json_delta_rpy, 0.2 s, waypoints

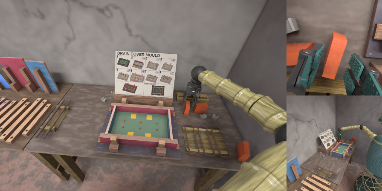R 774 -523 855, 0 0 -100, 26 97 0, 48. Base. Camera 117 -199 1492, 75 -1 -67, 1 -100 3

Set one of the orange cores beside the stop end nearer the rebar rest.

{"arm": {"position": {"x": -0.5, "y": -0.4, "z": -29.6}}, "base": {"forward": 0.2, "left": 0.0, "turn_left": 0.0}}
